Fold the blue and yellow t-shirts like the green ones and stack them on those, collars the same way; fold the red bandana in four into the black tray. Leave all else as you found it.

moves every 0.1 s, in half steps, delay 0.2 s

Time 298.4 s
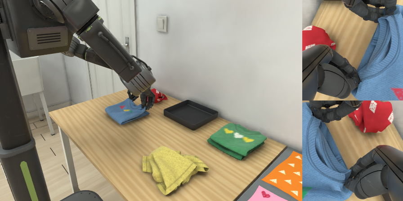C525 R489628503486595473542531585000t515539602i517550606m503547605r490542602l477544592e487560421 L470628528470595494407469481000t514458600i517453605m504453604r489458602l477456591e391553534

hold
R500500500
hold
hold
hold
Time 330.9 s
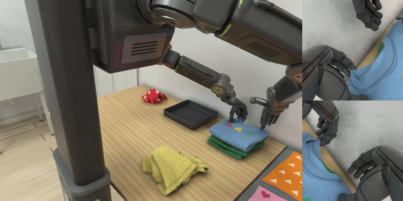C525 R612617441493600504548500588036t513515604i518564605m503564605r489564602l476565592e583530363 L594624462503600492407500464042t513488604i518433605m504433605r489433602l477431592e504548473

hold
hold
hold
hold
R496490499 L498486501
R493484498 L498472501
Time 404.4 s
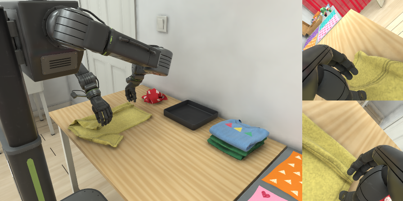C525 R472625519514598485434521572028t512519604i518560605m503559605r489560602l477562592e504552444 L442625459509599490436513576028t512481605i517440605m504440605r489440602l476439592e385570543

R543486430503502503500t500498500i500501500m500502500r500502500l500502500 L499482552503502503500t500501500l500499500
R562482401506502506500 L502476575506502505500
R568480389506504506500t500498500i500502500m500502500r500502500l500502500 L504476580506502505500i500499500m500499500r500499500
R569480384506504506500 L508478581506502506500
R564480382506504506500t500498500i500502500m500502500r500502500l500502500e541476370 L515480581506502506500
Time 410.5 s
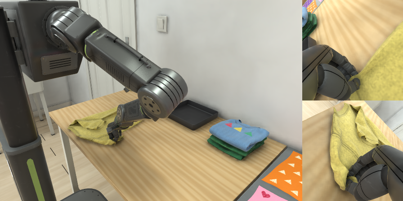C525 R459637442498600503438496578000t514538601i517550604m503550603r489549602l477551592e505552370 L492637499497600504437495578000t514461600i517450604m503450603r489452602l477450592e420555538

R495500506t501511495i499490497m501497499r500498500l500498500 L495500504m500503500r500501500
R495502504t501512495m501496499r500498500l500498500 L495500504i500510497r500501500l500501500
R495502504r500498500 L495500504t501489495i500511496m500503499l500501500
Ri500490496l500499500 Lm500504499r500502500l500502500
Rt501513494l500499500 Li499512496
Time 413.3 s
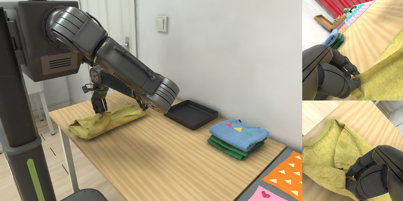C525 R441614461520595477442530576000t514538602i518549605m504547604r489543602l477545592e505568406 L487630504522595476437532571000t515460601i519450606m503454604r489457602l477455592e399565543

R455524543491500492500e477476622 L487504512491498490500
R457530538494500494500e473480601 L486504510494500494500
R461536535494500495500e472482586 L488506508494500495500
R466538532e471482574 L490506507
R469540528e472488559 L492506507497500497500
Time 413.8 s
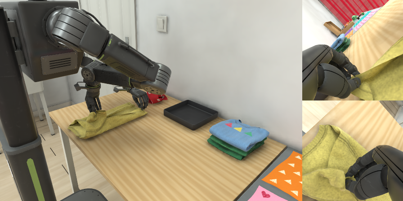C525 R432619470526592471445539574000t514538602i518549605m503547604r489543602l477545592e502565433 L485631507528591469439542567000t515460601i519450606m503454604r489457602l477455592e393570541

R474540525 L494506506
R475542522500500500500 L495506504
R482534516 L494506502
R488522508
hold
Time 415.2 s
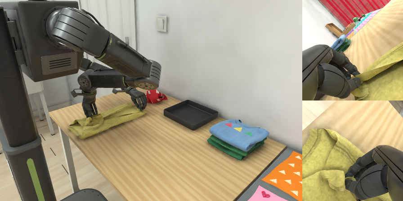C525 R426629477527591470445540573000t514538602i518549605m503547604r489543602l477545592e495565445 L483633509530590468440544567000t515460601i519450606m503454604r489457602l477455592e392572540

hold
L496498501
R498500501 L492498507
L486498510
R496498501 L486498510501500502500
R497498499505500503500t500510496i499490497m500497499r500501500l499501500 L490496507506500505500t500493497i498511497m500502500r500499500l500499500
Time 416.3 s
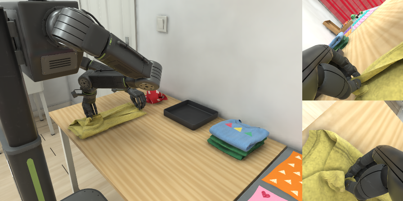C525 R425629477525593473444536574001t513535603i518549605m503548605r489547602l476548592e496565443 L481633511526592471438539568000t514464603i518451606m503452605r489453602l477451592e391570542

R501500497514500512500t500493500i500506500m500506500r500507500l500507500 L501496497517500516500t500507500i500494500m500494500r500493500l500493500
R501500497514500512500t500499500i500501500m500502500r500503500l500503500 L501498496517500516500t500501500i500498500m500498500r500498500l500497500
R501498497514500512500t500494500i500506500m500506500r500506500l500507500 L501496496515500516500t500506500i500493500m500493500r500493500l500493500
R501500497514500512500t500496500i500504500 L501496496517500516500
R497502499515500516500 L499496498520500519500m500496500
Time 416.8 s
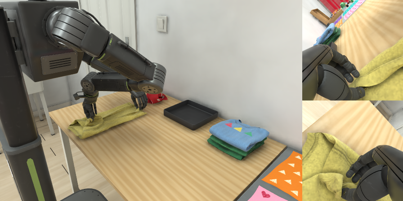C525 R425629477517597481441525577020t513523604i518555605m503555605r489556602l477557592e499566437 L481632511516597483435524572019t512477605i518445605m503445605r489444602l477443592e396563546

R493504504519500519500 L498498501524500522500
R490504507521500521500 L495500504527500525500e552448507
R488504510523500520500 L494500506527500525500
R485504513520500517500 L490498507523500520500
R483502518514500512500 L487498512517500516500
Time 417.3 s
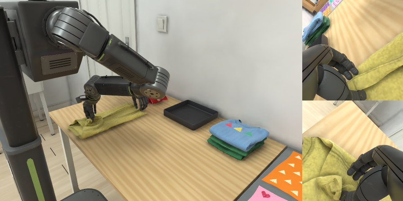C525 R425629478506600493440510579028t512519604i518559605m503560605r489560602l477562592e501568429 L481633511504600496433505574028t512481605i518440605m503440605r489440602l477438592e403555549

R477502522511500509500 L484496515512500511500
R476500524509500508500 L482498516509500508500
R474500525509500508500 L482498516509500508500
R476500524509500508500e488508514 L484498515508500506500
R476500524509500508500 L484498515506500506500
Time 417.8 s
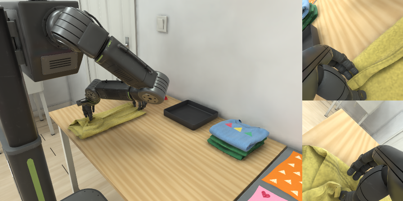C525 R421630482498600503439496579028t512519604i518559605m503560605r489560602l477562592e500571426 L478632514493599508433489574028t512481605i518440605m503440605r489440602l477438592e407549549

R478500524508500506500 L484498515507500508500
R476500524506500506500 L482498516509500508500e504484505
R475500522506500506500 L484498515508500506500e504484505
R482500516 L488498510506500505500
hold
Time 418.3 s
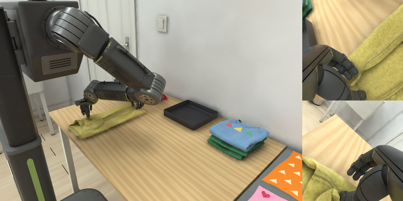C525 R416630487493599508439489579028t512519604i518559605m503560605r489560602l477562592e497573429 L475632518488598513434482573028t512481605i518440605m503440605r489440602l477438592e407546551

R496498501503500501500
L497498499
hold
hold
R498498501
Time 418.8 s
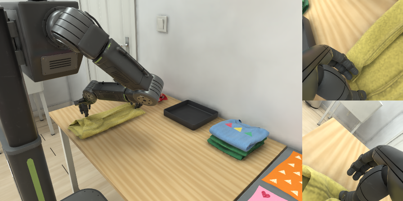C525 R414630490491599510440487579028t512519604i518559605m503560605r489560602l477562592e496574430 L474632519486598516434479572028t512481605i518440605m503440605r489440602l477438592e407545551

R498490501e499490498 L499490498e501492497
R500476500e499476498 L499476498e501478497
R499456498e502458499 L499456498e502460499
R499440498e504446501 L497440497e499446503
R499434498e505440503 L497434499e499442503
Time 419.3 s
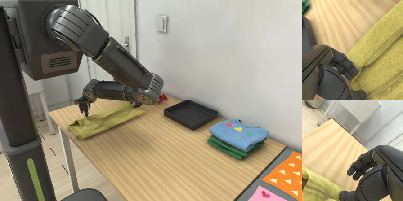C525 R414628490491599510440486579028t512519604i518559605m503560605r489560602l477562592e495573429 L474630519486598516434479572028t512481605i518440605m503440605r489440602l477438592e407543551

R499436498e503440501 L497436499e500442500
R499440498e503440501 L499438498e502442499
R497442499e501440502 L499440498e502444499
R497442499e501440502 L499440498e502444499
R497446499e500442500 L499446498e501446497
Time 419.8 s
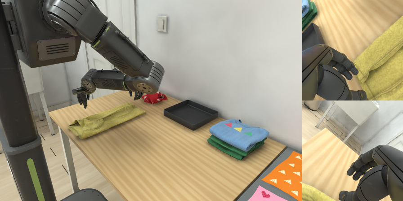C525 R414616490491599510440486579028t512519604i518559605m503560605r489560602l477562592e496562429 L474618519486598516434479572028t512481605i518440605m503440605r489440602l477438592e407532552

R499460498e497450499 L499460498e505456494
Re499468498
hold
hold
hold
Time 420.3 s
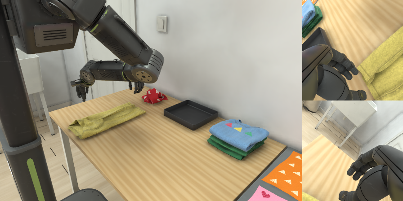C525 R414608490491599510440486579028t512519604i518559605m503560605r489560602l477562592e495552429 L474610519486598516434479572028t512481605i518440605m503440605r489440602l477438592e407523551

R515500474500512500500t500499500i500501500m500501500r500501500l500501500 L472496504497492497500t500501500i500499500m500499500l500499500
R529502453499524498500t500498500i500502500r500502500 L447496512496484493500t500502500r500499500
R542504433499532498500 L426496517493478492500
R546504425499536496500t500498500m500502500r500502500l500502500 L415496518493476492500i500499500m500498500r500498500l500498500
R548506424497536497500i500501500e506510389 L413496516491474490500i500499500
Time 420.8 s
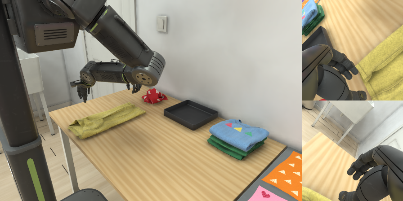C525 R417608486491599510445487583030t512518604i518561605m503560605r489561602l477563592e496553425 L470610521487598514431481570030t512482605i518439605m503440605r489439602l477438592e404522553

R546506425497538497500t500498500i500501500m500502500r500501500e500504393 L415498516491474490500t500502500i500498500r500498500l500498500
R543508430497538497500i500501500e496502399 L415500510491474490500
R536508434499538496500i500501500m500501500r500501500l500501500e487502405 L416502501491474492500m500499500l500499500
R527512439499536498500i500501500 L416504486494472494500i500499500
R516514445499536498500t500499500i500501500m500501500r500502500l500502500 L418504471496470493500t501501500i500499500m500499500r500499500l500499500
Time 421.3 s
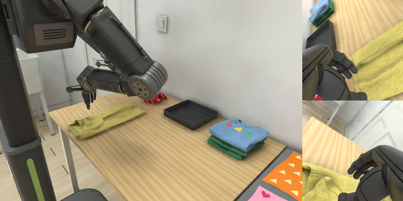C525 R426609472496599510468489594034t512516604i518562605m503563605r489563602l477564592e496555403 L453610524492600506419490557034t512484605i518438605m503438605r489437602l477435592e385521558

R506516452497536499500i500501500 L418506458498466494500m500499500
R500516458497536499500t500498500i500501500m500501500 L419508448498464494500t500502500i500499500m500499500r500499500l500498500
R493516464500536500500i500501500 L420510443498464494500t500501500l500499500
R492518467500536500500i500502500m500501500r500501500l500501500 L422512438498464494500t500502500i500499500m500499500r500499500l500499500
R490518468500536500500i500501500 L424512436498464494500t500501500i500499500l500499500
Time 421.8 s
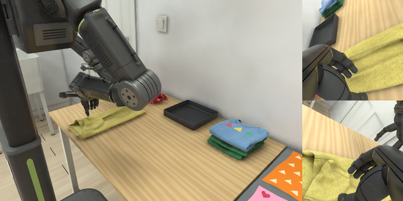C525 R429612462499600510491490599036t512515604i518564605m503564606r489564602l476566592e490557389 L437611517495600502408495538036t513485605i518436605m503436605r489436602l477434592e364526556

R490520468499536498500t500499500i500501500m500502500r500502500l500501500e456518474 L422512432500464494500i500498500m500498500r500498500
R489520470497536499500i500501500r500501500 L424514429500464494500t500501500
R485522473497534499500 L427516426500464494500
R485522478500530500500 L431520421500464494500e445536444
R483526480500526500500e451516477 L436522415500462492500e452542439
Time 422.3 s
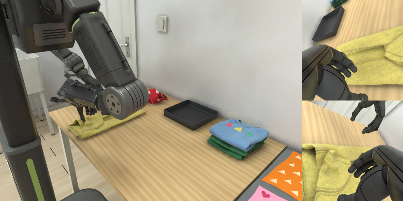C525 R427616456501600509516491598039t512514604i518565605m503566606r489566602l476567592e482560382 L422614505498600501401498515039t513487605i518434605m503434605r489434602l477433592e346534547

R483526484500522500500e449514478 L443526409501462489500
R482528489500520500500e445514479 L446530408501462489500
R482530491499520498500e447514483 L451532410503462489500
R485532492499518498500e449512484 L457534415501464489500
R486532494500514500500e457510488 L467536427501472491500
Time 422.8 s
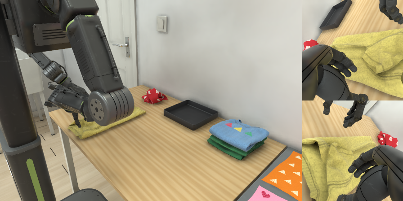C525 R424621453502600508532491594040t512513604i518566605m503566606r489566602l476567592e472564378 L410619489504600501401504490040t513487605i518434605m503434605r489434602l477433592e336542535

R488532495e465506490 L474538437
R491534497 L482540449
R495532497 L488540460
R497524499 L492530473
hold
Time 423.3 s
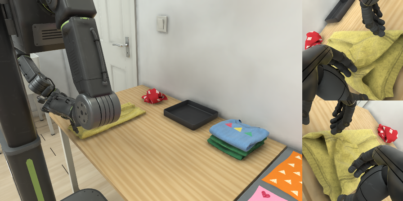C525 R421627452503600508539491592040t512513604i518566605m503566606r489566602l476567592e464565376 L404627476508600502404509475040t513487605i518434605m503434605r489434602l477433592e333551521

hold
hold
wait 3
L503500501
R501500502
hold
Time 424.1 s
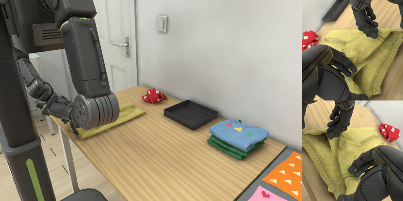C525 R421630452503600508539491592040t512513604i518566605m503566606r489566602l476567592e463566376 L403630473508600502404509475040t513487605i518434605m503434605r489434602l477433592e333553518

hold
hold
R502508499 L501508502
R502516499 L503518501
R504524501 L503524503
R504526501 L503526503
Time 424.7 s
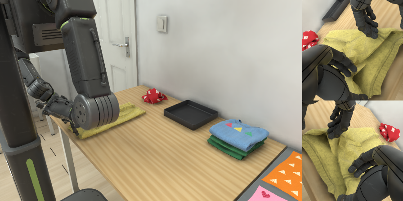C525 R421630452503600508539491592040t512513604i518566605m503566606r489566602l476567592e463566377 L403630473508600502404509475040t513487605i518434605m503434605r489434602l477433592e333553518

R503526501 L503526503
R503526501t501502500i500498500m500497500r500498500l500498500 L505526503t500498500i500502500m500503500r500502500l500502500
R503520503t501506500i500497500r500494500l500495500 L505518503t500494500i500503500m500502500r500506500l500505500
Rt500502500i500498500r500498500l500498500 L505512503t500497500r500503500l500502500
R503504503t500504500i500498500r500495500l500495500 L504504501t500496500i500502500m500501500r500505500l500505500
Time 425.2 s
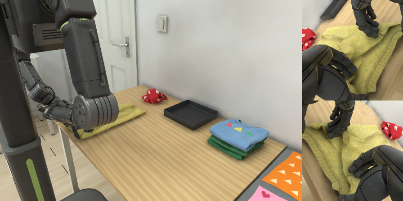C525 R421635453503600508539491592039t512514604i518565605m503566606r489566602l476567592e462567378 L404635474508600502404509475040t513487605i518434605m503434605r489434602l477433592e335555517

R503502503t501512498i500493499m500496499r500495500l501495500 L504502501t501488497i500507499m500504499r500505500l500505500
R504500505t502520495i500489498m500494498 L506500500t502480495i499511498m500507499
R502500506t502521493i500488497m500492498r500496500l500496500 L506500500t502478493i499512497m500508498r500504500l500504500
R502500506t501516495i500490498m500493499r500496500l500496500 L506500500i500509498m500507499r500504500l500503500
Rm500494499r500496500l500496500 L504500501t500491497i500507498m500506499r500505500l500504500
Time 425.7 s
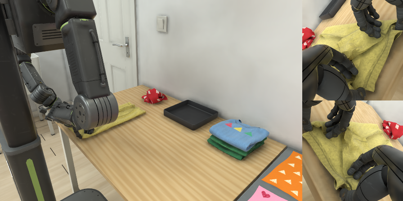C525 R422636453503600508539491592020t514526603i518558604m503560605r489558602l477560592e462567379 L405636474508600502404509475020t514474603i518442605m503439605r489442603l477440592e336556516

R501502504i499495499r500496500l500496500 L504502501i500505499l500504500
R503502503t500506498i499494498m500495499r500496500l500496500 L504502501t500495499i500506499m500504500r500504500l500504500
R503502503i499493499r500496500l500496500 L506502500t500494499i500507499m501504500r500504499l500504500
R504500505t500507498 L507500502t500493498
Rt501507497i500492498m500496499r500497500l500498500 Lt500492497i499509497m500504499r500504500l501503500
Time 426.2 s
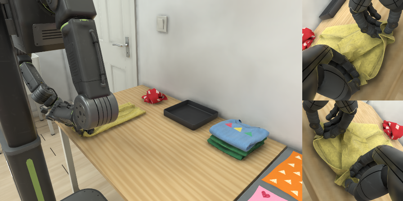C525 R422637455503600508539491592001t514538600i517551603m503553603r489553602l477554592e462567379 L406637475508600502404509475001t515462599i517449604m503447604r489447603l476446592e336556516

R502500506t501509496i500492497m500495499r500497500l500498500 L504500501t500491496i499510497m500504499r500504500l501503500
R502502506i500491497l500498500 L504500501m500504499
Rt501510496r500498500l500498500 L506500500l500502500
R503502503m501495499 L507502502t501490496i500511497m500504499r501502500l500502500
R503502503r500498500l500499500 Lt501489495i500511496r501502500
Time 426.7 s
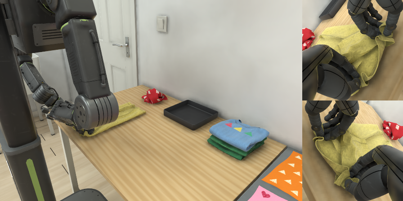C525 R423637455503600508539491592000t514538601i517550604m503551604r489549603l477550592e462567380 L407637475508600502404509475000t514462601i517450605m504450604r489452602l477450592e337557516

R503502503t501511496i500490497l500499500 Lm500504499r500502500l500502500
Rt501511495m500495498l500499500 L503500501t500488495i500511496m500504499r500502500
Rr500498499l500499500
Rt501512495i500489496m500494498l500498500 Li499511496l500501500
R501502502 Lt501491496i499508497m500504499r500502500l500502500
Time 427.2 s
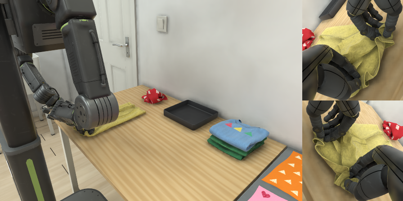C525 R423637456503600508539491592000t514537601i517550605m504550605r489547603l477548592e462568380 L407637475508600502404509475000t515462601i518450605m503452604r489454602l477453592e337557516

Li499509497
hold
Rt500513494 Lt501491496i499510496m501504498
R502500499 L500500500t501490495r500502500l500501500
R504492501i499488496 L501492502
R509482501r501499500 L500482506m500505498
R511472503 L503472510
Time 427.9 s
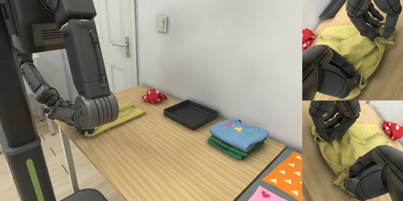C525 R423636456503600508539491592000t515537601i518550605m503549605r489546602l477546592e462568380 L408637475508600502404509475000t514458600i517454605m504453604r489456603l477456592e337557516

R516464505m501494497r500499500l500499500e520494498 L506464513
R521458508498500501500r500499500 L510458518499500503500
R527452513 L514452525499498504500
R532448515496500501500m500494498 L518446530499498504500e504480534
R533446519494500502500 L520446531499498504500
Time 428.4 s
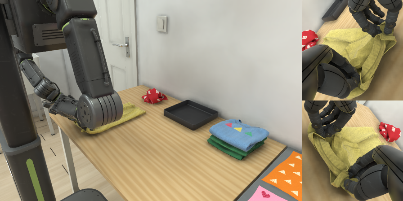C525 R426630457503600508539492592000t515537602i518550605m504549605r489544602l476545592e465567379 L408630477508600502403508475000t513458600i517453605m503454604r489458603l477456592e336555519

R526460515 L515460522499498504500
R515476508t500514494r500499500
Ri499487495 L504490505
hold
Rm500494497
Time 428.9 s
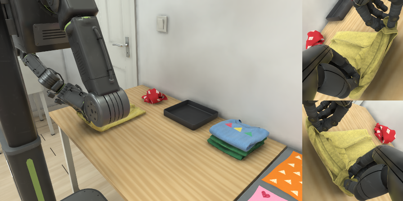C525 R431622460502600505539495592000t515537602i518550606m504548605r490544602l476545592e469565379 L411623482505600501404505474000t513458600i517453605m503454604r489458603l477456592e336552525

Rt500514493m500493497l500499500
R503498503 L503496501
R518486517498500501500 L517486516
R535472533496500501500 L533472534499498503500
R550462547e537498531 L549462550497498505500
R559460555494500502500 L558460558498496507500
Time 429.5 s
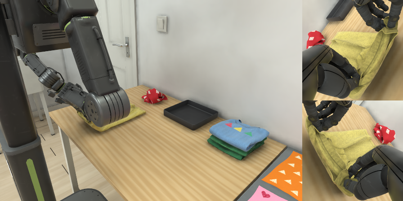C525 R432622460502600505539495592000t515537602i519550606m503548605r490543602l476544592e470565380 L412622483505600502404505474000t513458600i517453605m503454604r489458603l477456592e337551525

R565462560493500504500 L565462562498498507500
R568466563493500504500t500515493 L568466563499498509500
R568470565493500504500 L570470564499500509500
R568478565492500502500r500499500e542490556 L570476564499500509500e556494539
R568486563490500503500 L567484561497500509500e558494539
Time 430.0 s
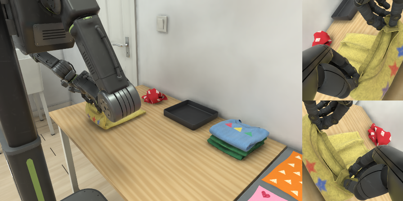C525 R443615471500600501539499592000t515537602i519550606m503548605r490543602l476544592e477565387 L423615493500600500404500472000t513458600i517453605m503454604r489458603l477456592e343550532

R565492560489500504500 L564492558497500509500
R561498556489500505500 L561498554497500511500
R556500554489500505500i498486495 L558502553497500511500
R553504550489500505500 L555506550497500511500
R553508549489500504500 L555508548495500512500
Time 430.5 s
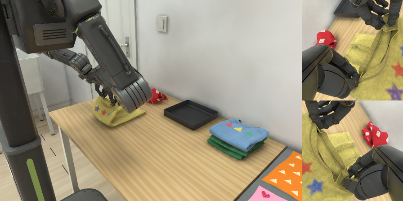C525 R456612483498600494539507592000t515537602i519550606m503548605r490542602l476544592e485563397 L436612505493600498404493472000t513458600i517453605m503454604r489458603l477456592e354550538

R553514549489500504500 L552512547495500512500
R550518547489500504500 L552516547495500512500
R548520546489500505500 L550520545497500511500
R547522544489500505500 L549522543497500511500
R547526542489500505500 L547526542497500511500
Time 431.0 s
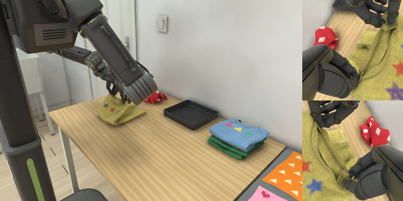C525 R467615492494599486539515591000t514537602i517550606m503548605r490542602l476544592e488561407 L447615515485599495405484472000t513458600i517453605m503454604r489458603l477456592e364550541

R547528542489500504500e508486554 L547528542497500511500e560498504
R547532542489500504500 L546532540497500511500
R545534543490500503500 L546534540497500511500
R543536539490500503500 L543536539497500511500
R538534536490500503500 L538536536497500511500
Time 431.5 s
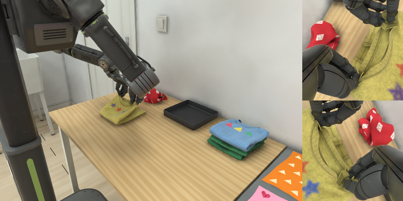C525 R476620501491597478538524589000t514537602i517550606m503547605r490542602l476544592e490559417 L456620523477597493407476473000t513458600i517453605m503454604r489458603l477456592e375550542

R533532532 L535532531
R529528525496500501500 L529526527
R525522520 L524522522
R520516517 L518518517
R512512511
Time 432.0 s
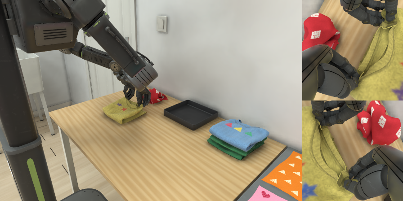C525 R484627508488595472537531588000t514537602i517550606m503547605r490542602l476544592e489558427 L464627530470595491409469474000t513458600i517453605m503454604r489458603l477456592e386551540

R506506505 L506504505
hold
hold
hold
hold
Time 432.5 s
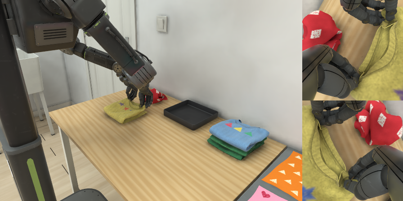C525 R486630510488595472537531588000t514537602i517550606m503547605r490542602l476544592e488557430 L466630533470595491409469473000t513458600i517453605m503454604r489458603l477456592e389551539

hold
hold
R497498497
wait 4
Rt500512495i500488496m501496498r500502500l500501500 Lt501493497i500508497m501503499r500498500l500498500
Rt499500499i501498498m500504499r499509501l499507501 Lt500506501i500499499m500495500r500492500l499491501
Rt498485502i501509500m500512500r500515501l500517500 Lt499521504i500488500m500487501r500483501l499483501
Rt498479502i500513500m500514500r500518500l500517500 Lt499526504i500485500m500484500r500481500l500483500
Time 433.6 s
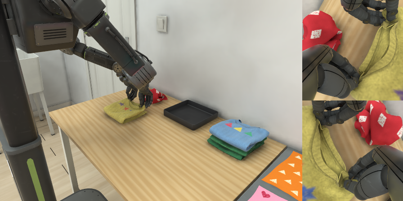C525 R486630510488595472537531588000t515537602i517550606m503547605r490543602l476545592e488557430 L466630533470595491409469473000t513458600i518453605m503454605r489457602l477455592e389551539

Rt498479502i500513500m500512500r501512499l501513499 Lt499523504m500487501r500487499l501491499
Rt500488501i500507500m500506500r500507499l501507499 Lt500512501m500494500r500493499l501494499
Rt500496500i500502500r500503500
Lt500501500
hold
